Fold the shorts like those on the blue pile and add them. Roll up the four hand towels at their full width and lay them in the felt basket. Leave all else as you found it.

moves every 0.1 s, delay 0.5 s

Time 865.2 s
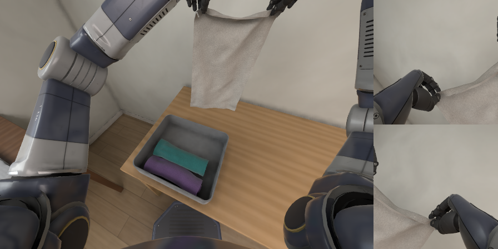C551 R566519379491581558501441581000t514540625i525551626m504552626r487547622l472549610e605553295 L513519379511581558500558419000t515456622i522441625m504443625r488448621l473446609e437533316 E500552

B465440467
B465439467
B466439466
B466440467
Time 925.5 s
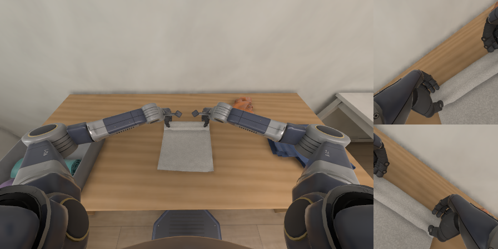C551 R525640366491600502495498600028t515525624i521568626m504568625r487569622l472570609e599581297 L474640366509600502495503400028t515474624i521432625m504432625r488431621l472430609e399580299 E500552

R499511519492499500500e484494515 L502511519492501500500l500499500e516494515
R498511517492499500500t501501500i500499500m500499500r500499500l500499500 L501511518492501500500t501499500r500501500l500501500
R499511509494500500500 L501510511494501501500t500499500i500501500m500501500
R500510502496500500500i500498500m500499500r500498500 L500510503496500500500t501500500i500499500r500502500l500502500
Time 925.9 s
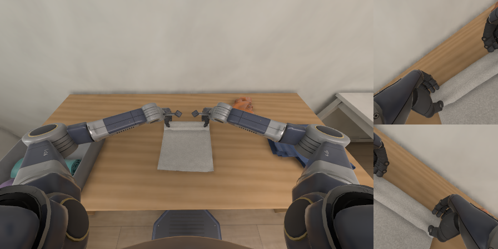C551 R525640366492600502495498600030t515524624i521569626m504569625r487570622l472572609e599582297 L474640366509600502495502400030t515475624i521431625m504430625r487430621l472428609e399580299 E500552

R500512499495500499500t500501500m500499500 L500512499496500500500t500496500i500502500m500502500r500505500l500505500
R499512499495499499500 L500512498495500500500t500499500r500501500l500501500
R499508499497499500500 L500508499496500500500t500496500i500503500r500504500l500504500
Lt500501500i500501500r500498500l500498500
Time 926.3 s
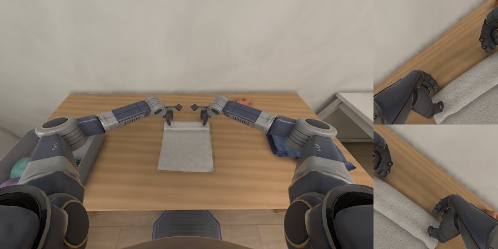C551 R525645372492599490494509599033t515523624i521571626m504571625r487571622l472573609e593580303 L474645373508599490494491401033t515477624i521429625m504429625r487429622l473426609e406579304 E500552

hold
hold
R500501499499500500500t500503500i500498500m500497500r500498500l501497500 Lt500499500i500502500m500503500r500501500l500502500
Rt501506499i500495499m500498499r500494500l501493500 L500502498499501501500t500497500m500501500r500506500l500506500
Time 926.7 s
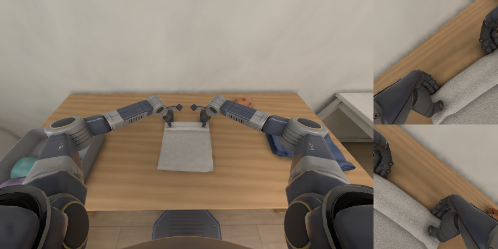C551 R524650373493598482493517598030t515524624i521569626m504569625r487570622l472572609e589581305 L474650374508598482493483402029t515474624i521431625m504430625r487432622l473430609e409581306 E500552

R500501499498500500500t501512497i500492498m500497499r500494500 L500502498498501501500t500498500i500503500m500503500r500503500l500503500
R500501498498500500500t502518495i500490497m500496498r500494500l500494500 L500502498498500500500t500497500i500505500m500505500r500505500l500505500
R500501499498500499500m500496499 L499502498498500500500t500497500
R501501499497500499500t501512497 L499502498497500500500i500505500m500505500r500505500l500505500
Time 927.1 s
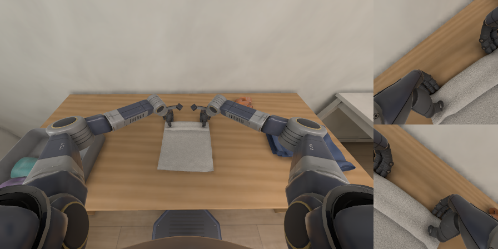C551 R524650373492598482493518598029t515525624i521569626m504569625r487569622l472572609e589582305 L474650374508598481493482402029t515475624i521431625m504431625r487431622l473429609e410581306 E500552

R501501498496500499500i499495500m500497500 L500501499496500500500t500497501i500504500m500505500
R501502498496500500500t500508498i499496500r500499500l500499500 L500501499496500501500t500496501
Rt500508498i499495500m500497500r500498500l500498500 Lt500495500i500503500
Rt500509498i500495499m500497500r500497500l500497500 Lt500496499r500503500l500503500
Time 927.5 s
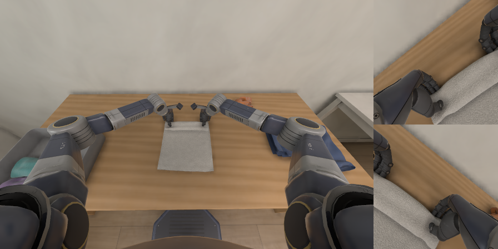C551 R524650373492597479493521598016t516533622i521563624m504566624r487563622l473565609e588582305 L475650374508597478493479403023t515473624i521436625m504435625r487436622l472434609e410580307 E500552

Rt500510497m500497499 Lt501489497i499507498m501505498r500507500l500507500
Ri500495499m500497500r500497499l500497500 Lt501483495i499510497m501506498
Rt500511496m500497499 Lt501480494i499511496m501507497
Ri500494499
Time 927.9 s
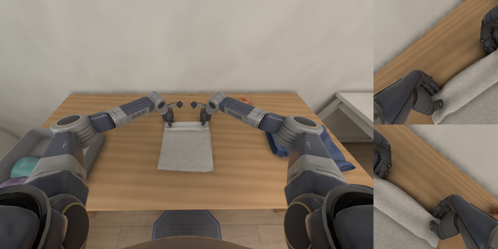C551 R524650373492596474493526596010t516536622i521559624m504563624r487561622l473563609e587581306 L475650374507596473493474404018t515472625i521439626m504439626r487440622l472438609e412580308 E500552

Rm500497499r500498500l500499500 Lm500505498
hold
Ri499494498m500497499l500499500 Lr500501500
Rt501512496m500497499l500499500
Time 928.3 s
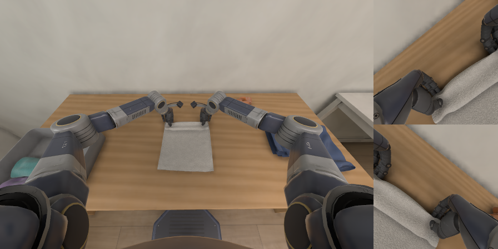C551 R524650373492596474493526596007t516537622i521558624m504561624r487558622l472560609e586581307 L475650374507596473493474404012t515469624i521442625m504441625r487446622l472444609e412580308 E500552

Rr500499500 Ll500501500
Rm500497499
R501500498503500499500i500494498l500499500 L499501497503500500500i500509497
R502496496508501499500e511497495 L499497496509499500500e489498494
R502493494513501500500m500497499e516497491 L499493494513499499500e483498491
R502491493515501501500i500493498r500499500 L499491493515499499500m500506498
R501490493514501501500t501512496m500496499 L499490493515498499500
R501490492513501501500 L499490492514499499500t502485495
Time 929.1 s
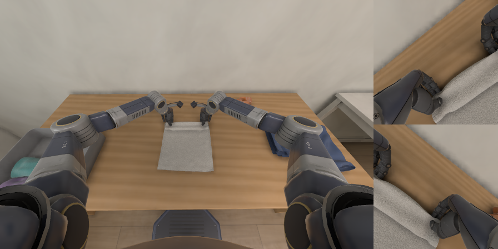C551 R524650373492596474493526596006t516537623i520557624m504560624r487556622l472558609e586581307 L475650374507596473493474404010t515467624i521442625m504442625r488447621l472446609e412580308 E500552

R500491491513501501500i499492497l500499500 L499491491513499500500r500501500
R500491491514502500500r500499500 L500491490513499500500
R501492490514502500500t501512496i499491497e508512487 L500492490514499499500t502485495e491512487
R501494489514501501500e508514485 L500494489514499499500e492515485
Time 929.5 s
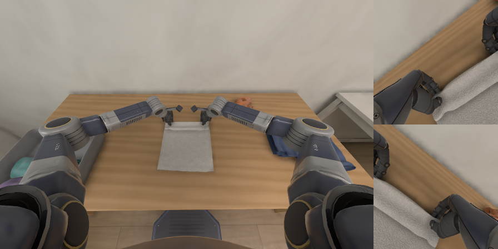C551 R525647372492599490494509599006t516538623i521558625m504560624r487555622l472557609e593581302 L474647372508599490494490401009t515465624i521442625m504442625r487447622l472446609e406580304 E500552

R500495489514501501500 L500495489515498499500e495520483
R500496489515501501500m501495498 L499496490515498500500
R500497490515501500500 L499497490514499500500
R500499491514501500500r500499500 L500499490513499499500
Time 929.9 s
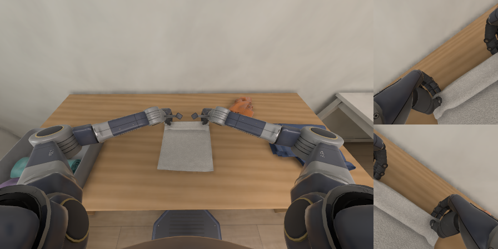C551 R525643369491599511496489599005t516539622i521558625m504560625r487555622l472556609e598585297 L474643370509599510496511401008t515465624i522442625m504442625r487448622l472446609e400583298 E500552

R500500491513501501500 L500500490513499499500
R501501490512501501500 L500500490513499500500
R501501488511501500500l500499500e499515482 L500501489511499500500
R500502486508501500500e500511486 L500503486508499500500
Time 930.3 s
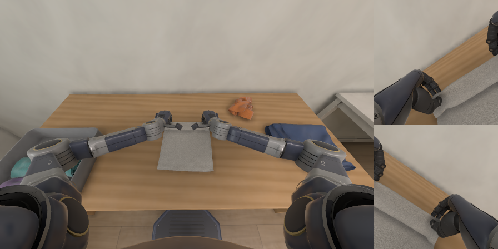C551 R525641366490594532498468595005t516540622i521558625m504560625r487554622l472556609e601593289 L474641366510594532498533405008t515465623i522442625m504442625r487448622l472446609e397591291 E500552

R500504485504501500500e500508487 L500504484505500500500e499507488
R500507484502500500500e501506489 L500506484e498504491
R500508484500500500500 L500507484499500500500t502485495e498503493
R500508485497500500500 L500508485497500500500e498501495
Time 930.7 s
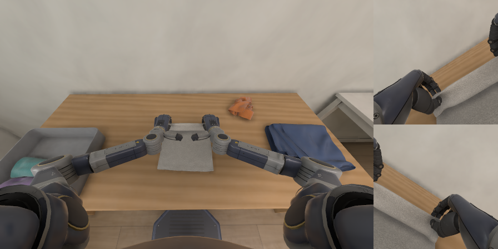C551 R525641363490587548500451587004t516540622i521559625m504560625r487554622l472556609e601603279 L474641363510587548500548412008t515465623i522442625m504442625r487448622l472446609e397601282 E500552

R500507487496499500500 L500508487496500500500
R501506489497499500500 L500506489497500500500
R500503492498500499500 L500503492498500500500
Li499510497
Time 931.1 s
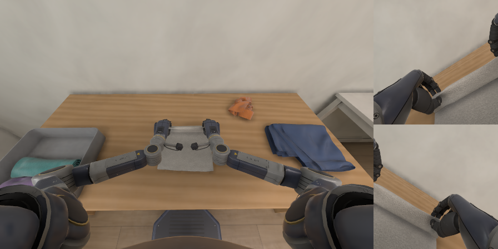C551 R525642357490582557501443582004t516540622i521559625m504560625r487554622l472555609e601606273 L474642357510581557500557418008t515465623i522442625m504442625r487448622l472446609e397605276 E500552

R500500499
Ll500501500
hold
R501499499501500500500 L500500499501500500500m500506498
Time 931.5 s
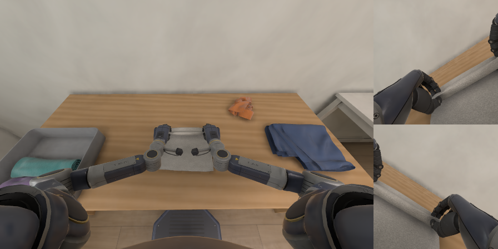C551 R525646351489584553500446584004t516540622i521559625m504560625r487554622l472555609e602607271 L474646351510584553500554416008t515465623i522442625m504442625r487448622l472446609e396606274 E500552

R501499499505501501500 L499500499505500500500
R501500499509501501500 L498499498509499500500
R502500498511501500500 L498499498511499499500r500501500
R502499498508501500500t500509497 L499499499508499499500t502486496
R501499500498500500500t500508497i499491497 L499499500498500500500t501490497i499507497m501504498r500498500l500498500
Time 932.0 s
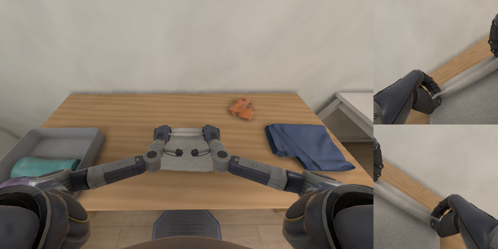C551 R525646350490584553500447585004t516540622i521559625m504560625r487554622l472555609e602607271 L474646351510584553500553415008t515465623i522442626m504442625r487448622l472447609e396606273 E500552

R501499501489499500500t500507498i500492498m500496499 L498499501489501501500t501496500i499503499m501502499r500495500l500495500
R501498500486499499500 L499499501486501501500t500499500i499501499m501500499r500493500
R501498500486499499500t500507498i500493498 L499498500486501501500t501501500i500499499m500498499r500493500l500494500
R500499500487499499500t500504499i499496498m500497499r500502500l500502500 L500498499487501501500l500495500e496486516
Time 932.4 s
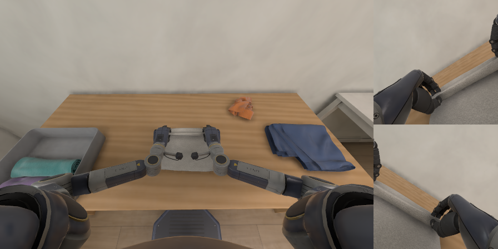C551 R525646350490578562501438578004t516540622i521559625m504560625r487554622l472555609e601609267 L474646351510578562501562422008t515464623i522442626m503442626r487448622l472447609e396608270 E500552

R500499499488499499500t499499500i499500499m500499499r500505500l500505500 L500498499488501501500t500499500
R500498499488499499500t499496501i500502500m500501500r501506500l500506500e503486517 L500498499488501500500t499498500
R500499499489499499500t499494501i500504500m500503500r501507500l500506500 L500499499489501500500t499500500i500499500m500498500r500498500l500497500
R500499499490499500500t499495501l500505500 L500499499490501501500
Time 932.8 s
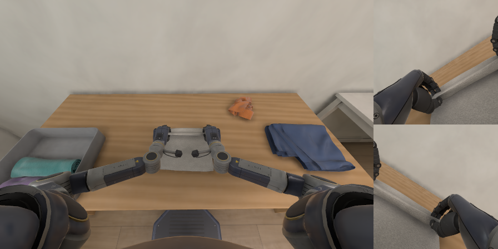C551 R525646350490584553501447585005t516539623i522558626m504559626r487554622l472555609e602607269 L474646351510584553500553415010t515466625i521441626m504442626r487445622l472443609e396606272 E500552

R500499499491499500500t499496500i500503500 L500499499491501501500i499499500
R500499500491499499500t500499500i500501500 L500499499492501500500
R500499500491499499500t500498500i500502500m500502500r500502500l500503500e500486515 L500500499491501500500t500502499i499497500m500498500r500497500l500498500
R499499499490499500500t500499500 L500500499489501501500
